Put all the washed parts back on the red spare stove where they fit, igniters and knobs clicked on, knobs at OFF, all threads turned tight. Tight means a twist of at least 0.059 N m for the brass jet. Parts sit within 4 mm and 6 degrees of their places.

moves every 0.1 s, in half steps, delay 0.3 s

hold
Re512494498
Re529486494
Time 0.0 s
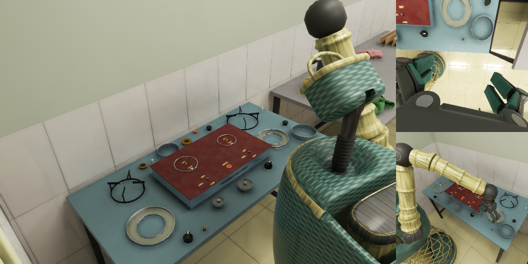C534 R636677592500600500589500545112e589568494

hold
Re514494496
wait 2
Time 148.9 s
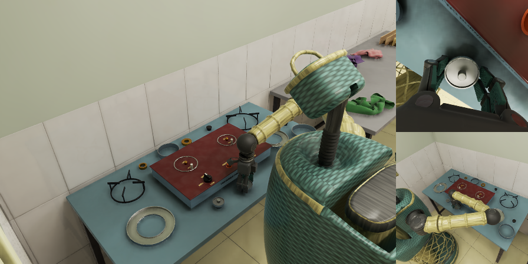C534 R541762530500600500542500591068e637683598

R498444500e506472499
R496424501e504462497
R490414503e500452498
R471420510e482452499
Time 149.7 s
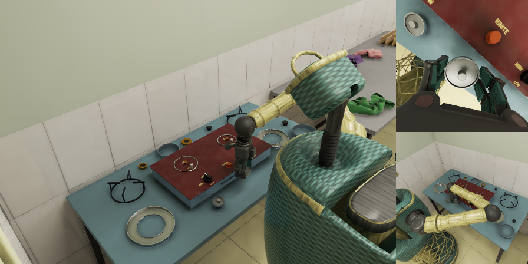C534 R537739531500600500542500591068e637671598

R395484541e419494499
R395486541e425492498
R395488543e423494495
R395486543e424494492
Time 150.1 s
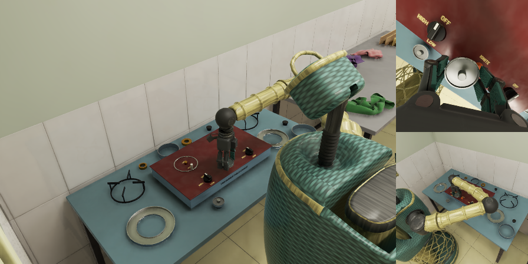C534 R517734539501600499542500591068e623668598

R395486543e422494489
R397488541e421498487
R404492538e427500486
R422502531e438506486
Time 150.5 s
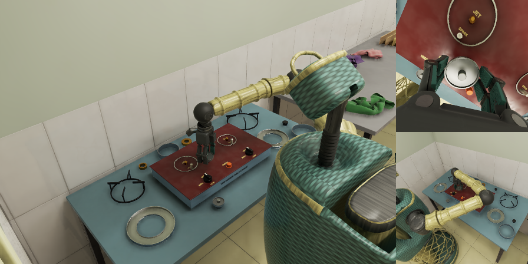C534 R494731547501600499542500591068e605667597

R441512524
R466520515
R483522508
R494518503
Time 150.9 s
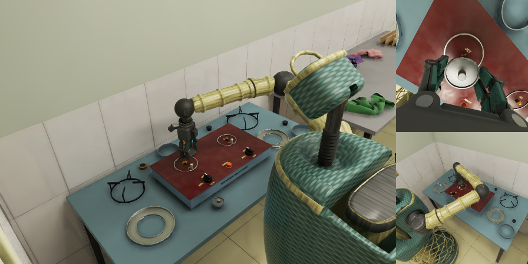C534 R475730554501600500542500591068e589667593

R500510500
R502508500
R500510500
R500510500
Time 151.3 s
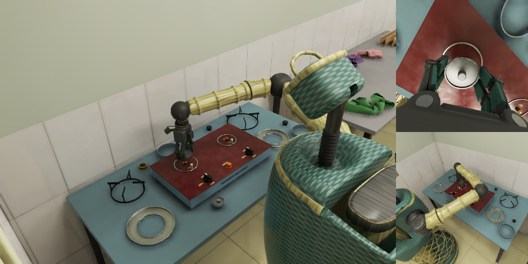C534 R471734556500600500542500591068e585668592

R500506498
R500502498
R500502498e498510500
hold
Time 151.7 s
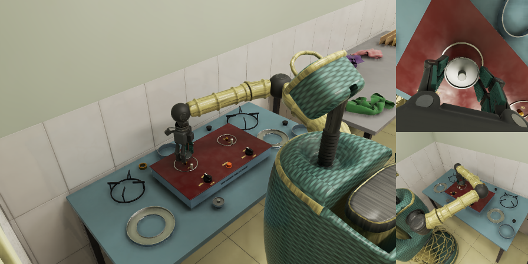C534 R471736556500600500542500591068e585669592

R500500500
hold
hold
hold
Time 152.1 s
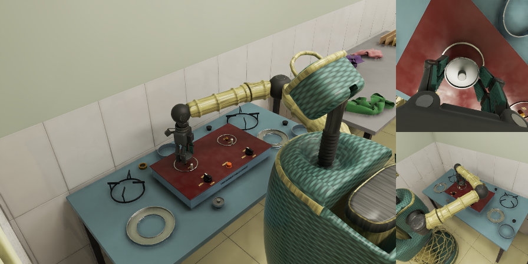C534 R471737556500600500542500591068e585671592

R500500500
R500502500
R502506500
R502510500
R500510500
R498508498
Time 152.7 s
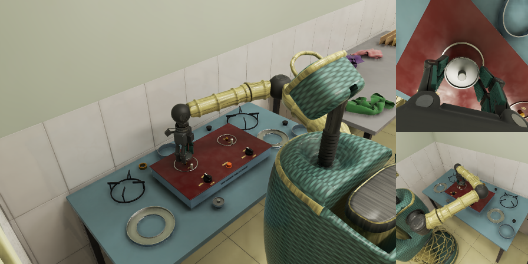C534 R471737556500600500542500591068e585671592

R500508498
R500510500
R500510500
R500508500
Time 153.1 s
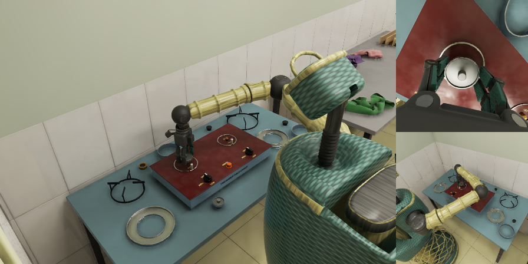C534 R471739556500600500542500591068e585671593

R500508498
R500510498
R500510500
hold
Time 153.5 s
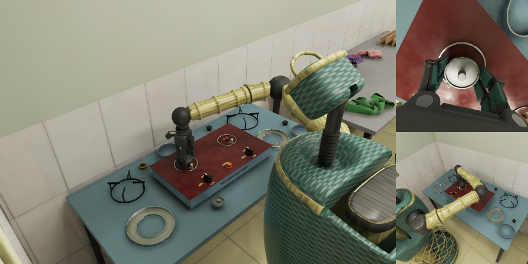C534 R471741556500600500542500591067e585672593

hold
R500502500500500500510
R500500500
Re498508500
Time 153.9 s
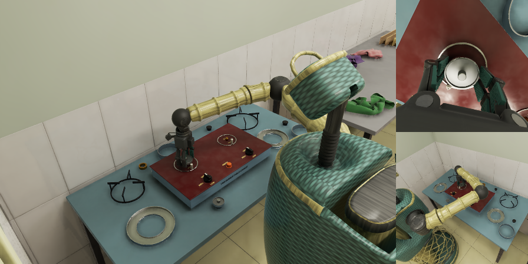C534 R471743556500600500542500591068e585672593

hold
hold
hold
hold
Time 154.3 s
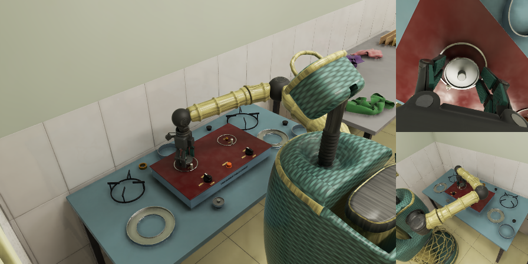C534 R471743556500600500542500591078e585673593

hold
R500494498
R502486498
R503472495
R507460489
R518458471e510482501
R530462453500500500491e514486502
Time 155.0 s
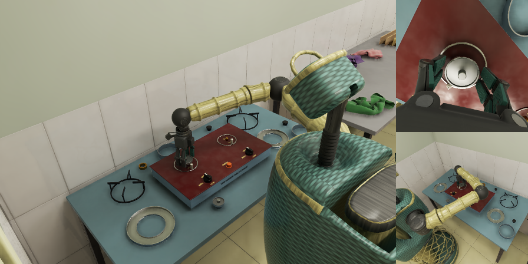C534 R471742556500600500542500591078e585673593

R544480435e519488503
R553494420e521490505
R560506409e512496502
R564510406e508498501
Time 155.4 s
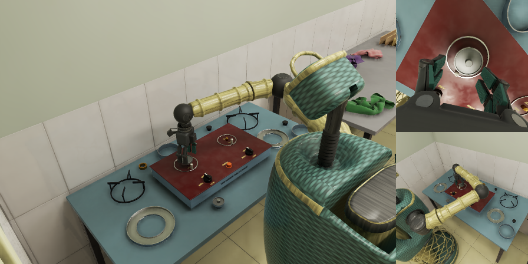C534 R475733550500600500542500591076e588668593

R563512404e506500501
R564512406e502498500
R562514407e494502499
R556516411e488502498
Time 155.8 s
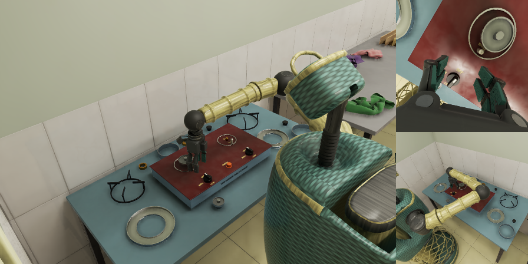C534 R488734532500600501542499591069e591667594

R548522427e486512498
R538532442
R525542462
R513550478e490530501
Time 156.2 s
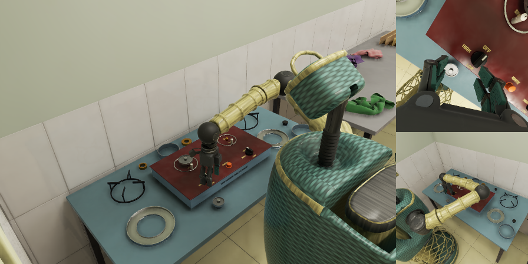C534 R502736513499600501542500591069e590666593

R505546491e492532499
R500538500e496526501
R500524500
R500512500
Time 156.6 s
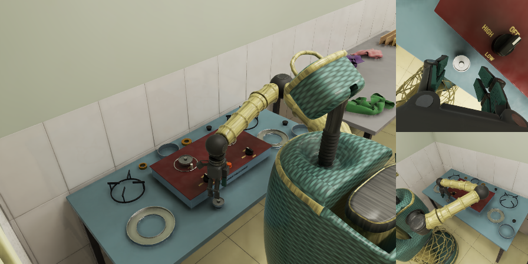C534 R508745504500600500542500591069e587671593

R500508498
R500506500
R500506500
hold
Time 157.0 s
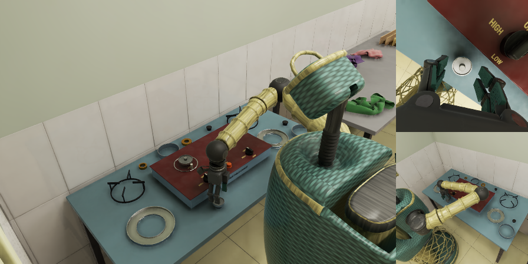C534 R508751504500600500542500591069e586675593

hold
hold
hold
R500506500
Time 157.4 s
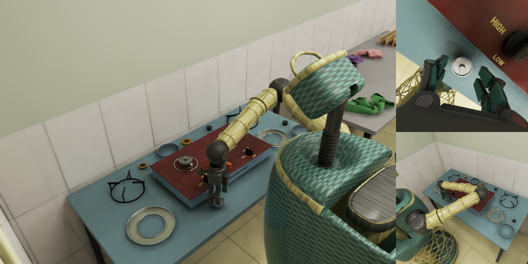C534 R508752504500600500542500591069e586675593

R500512500
R500522500
R502528500e498524498
R502532498
R502528500
R500518500
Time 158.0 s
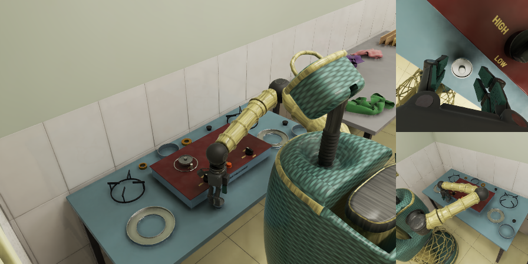C534 R508754504500600500542500591069e586676593

R500512498
hold
hold
R500500500500500500479
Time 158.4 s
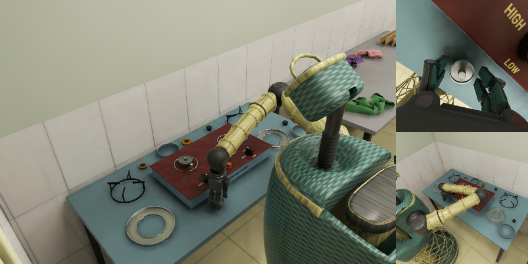C534 R509760504500600500542500591069e586680593

hold
hold
hold
R500498500500500500493
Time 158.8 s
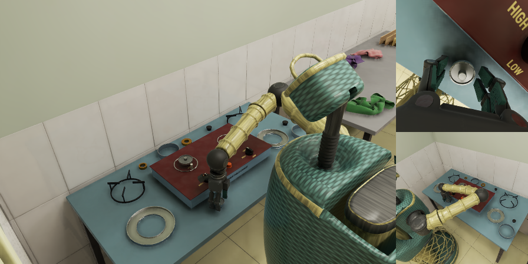C534 R509761504500600500542500591069e586681593

hold
hold
R500500498500500500504
hold
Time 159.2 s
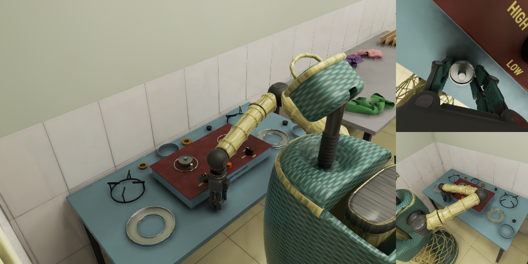C534 R509761504500600500542500591052e586680593

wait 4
R500494500
R500484500
R500464500
R500446500
R501428504e512456502
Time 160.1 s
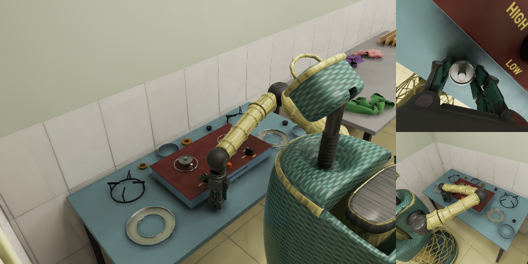C534 R509760504500600500542500591051e586680593

R502420514e523458505
R505430534500502500500e539460507
R510444555e560466510
R515458581500502500500e579482513
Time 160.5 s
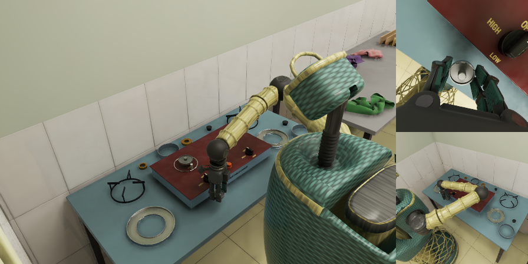C534 R509747505500600500542500591051e587672593

R518474598500502500500e587494512
R519486606500504500500e592496511
R519488610e586502506
R520486612502504500500e579502503
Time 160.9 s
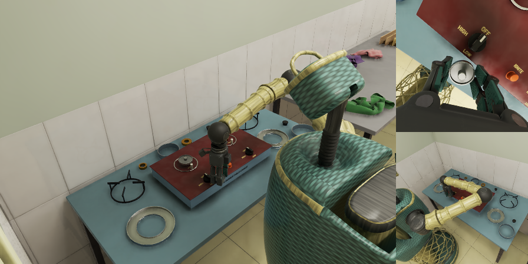C534 R511736518500600500543500590051e600666596

R520488612e575502502
R519488610502504500500e566502499
R519488610502504500500e562502497
R519488610502504500500e556502496
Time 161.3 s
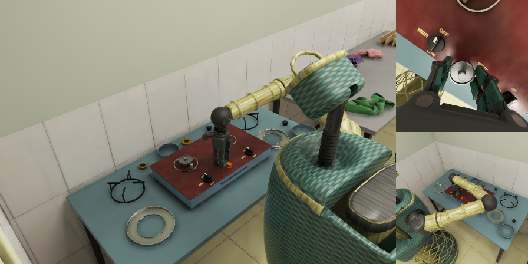C534 R514734542500600499546501589051e619666598

R520486612502504500500e550498495
R520486612e546502496
R519488608502504500500e534500495
R519490604e528502496
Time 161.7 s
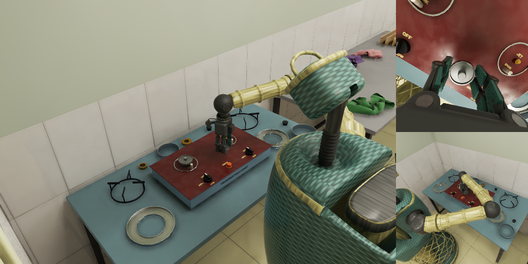C534 R518731567500600500548500588051e633667598

R518492598502502500500e522504497
R513502581502502500500
R509512561502502500500
R505518536
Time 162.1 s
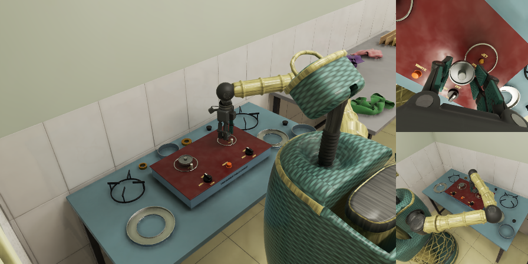C534 R522729590500600500550501587051e642667597

R502520514
R500514502
R498510498
R498508498
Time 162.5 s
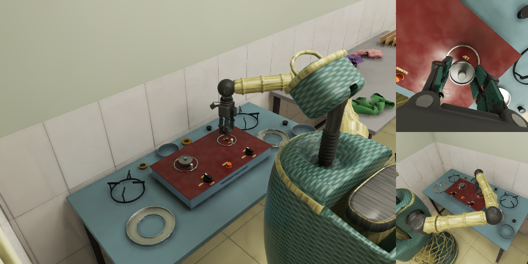C534 R524732602500600500551500586051e644668597

R500510498
R500508498
R500506498e498508500
R500504500e498508500
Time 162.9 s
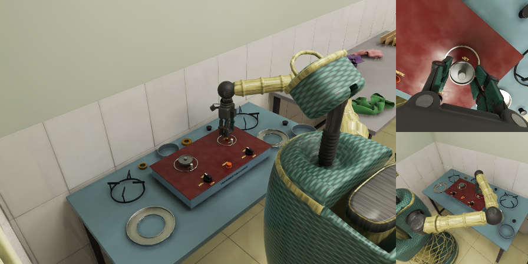C534 R524734602500600500551500586051e644669597

R500502500e498504500
Re498500500
hold
hold
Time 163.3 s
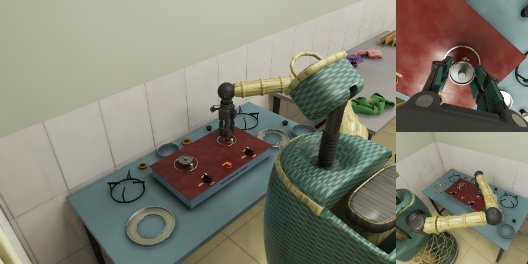C534 R524736602500600500551500586051e644671597

R500502498
R500504500
R500508500
R500508500
R500510498
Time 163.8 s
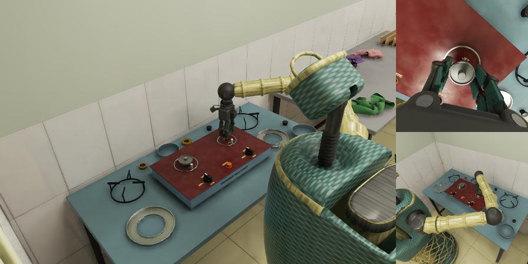C534 R524736602500600500551500586051e644671597

R500508498
R500508498
R498508500
R498510500
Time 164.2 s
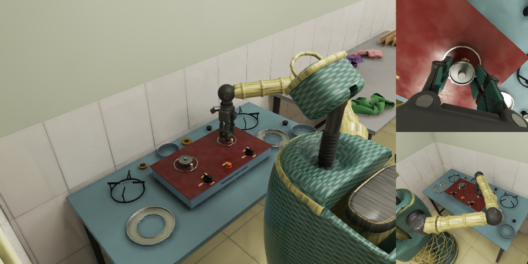C534 R524738602500600500551500586051e644671597

R500510498
R500510498
R500508498
R500506498
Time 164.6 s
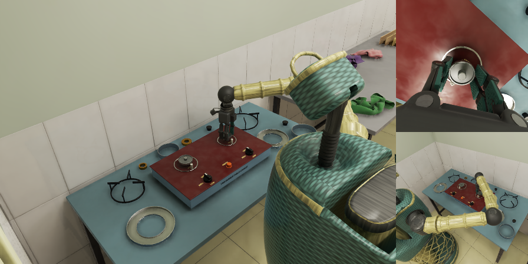C534 R524741602500600500551500586051e643672597

hold
hold
R500498500
hold
hold
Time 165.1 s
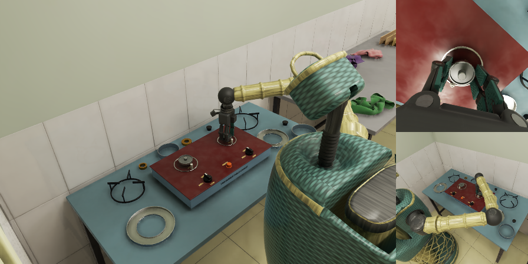C534 R524742602500600500551500586051e643672597

hold
R498500498500500500510
hold
R500500498
hold
R500500500
hold
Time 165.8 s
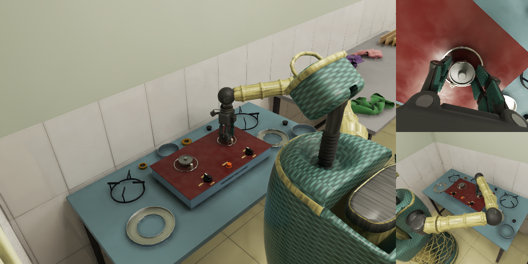C534 R524742602500600500551500586062e643672597

hold
R500494498
R500486498
R494476501
R485468506
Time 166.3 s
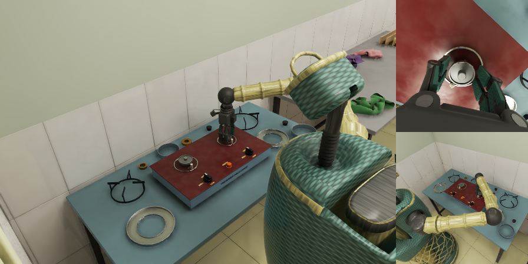C534 R524742602500600500551500586062e643672597

R466470515e468492504
R447478524500502500513e448498507
R428496532e426502508
R413512540e408504507
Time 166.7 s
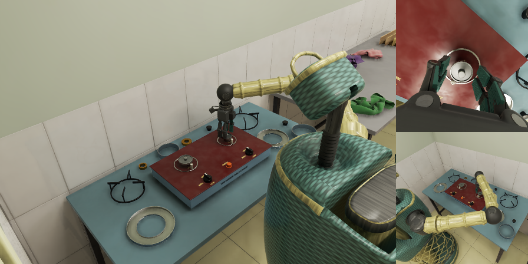C534 R522737603500600500551500586062e642670597

R403522544e398508504
R399526546e393514501
R399526546e393518497
R401528546e392516491
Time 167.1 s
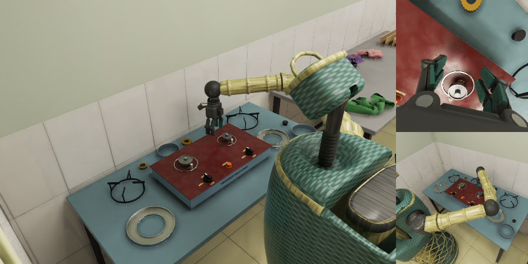C534 R505737611500600499552500586075e627670598

R403530544e393522487
R411534541e397524482
R428536534e415520482
R447540526e435526485
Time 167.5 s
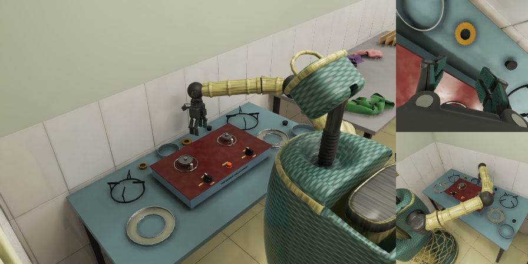C534 R484743620500600499552501586075e604673597

R468532517e462524491
R485532508
R496526503
R500512500
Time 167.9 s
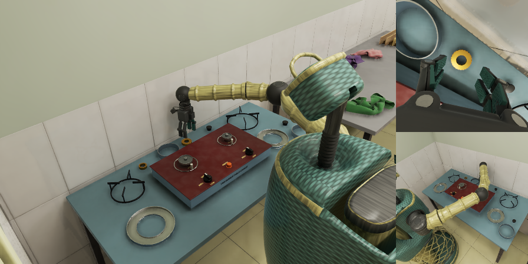C534 R469750627500600499552501586075e585679593

R500506500500500500500
R500504500
R500504500
hold
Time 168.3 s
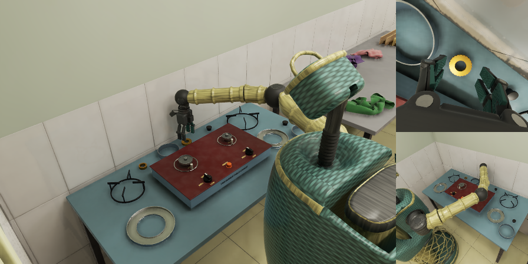C534 R468755627500600500552500586075e582682592

hold
R500500498
hold
hold
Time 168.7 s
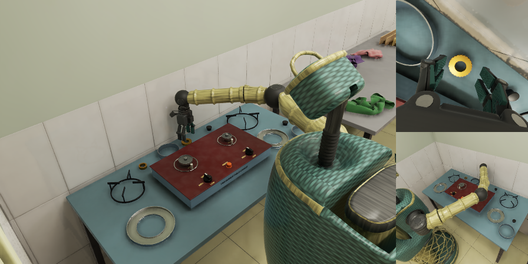C534 R468756627500600500552500586075e582682592

hold
R500502498
R500508498
R497518496
R497526494
R497530494
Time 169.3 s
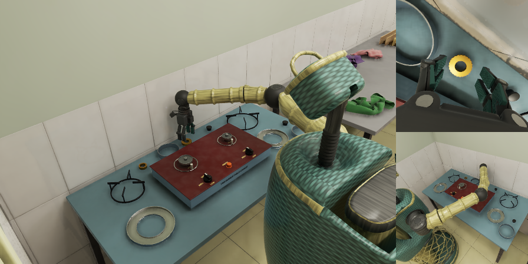C534 R468756627500600500552500586075e582682592

R499526496
R500518498
R500510500
R500504500e502508500
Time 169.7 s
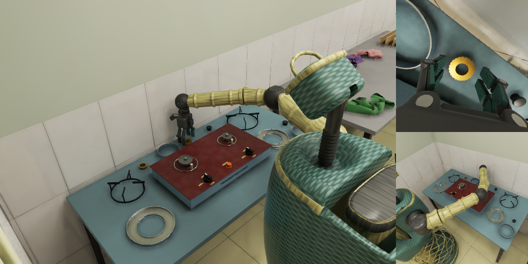C534 R468761626500600500552500586075e581684592

Re502508502
hold
R500498500500500500479
hold
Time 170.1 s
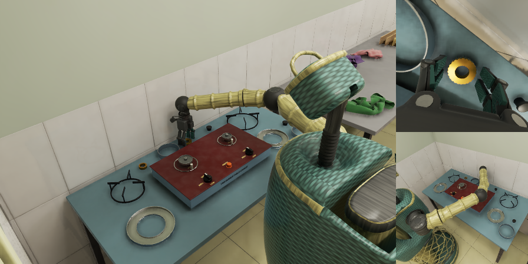C534 R468764626500600500552500586075e581686592

hold
R500502498500500500492
hold
hold
